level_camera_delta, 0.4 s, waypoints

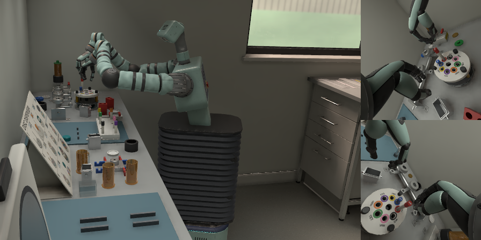R -521 507 2242, 0 100 0, -82 0 -58, 0, tips 12 34 104, 18 44 104, 4 43 103. L -466 516 2115, -1 100 0, 94 1 -34, 26, tips 12 -20 104, 20 -58 105, 6 -58 105. Base. Camera 713, 2 32 95, 100 -6 0

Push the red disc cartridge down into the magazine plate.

R499512487499500500500t500501500i500499500m500499500 L545519413500514499501t500500500i500500500m500500500 B500500500
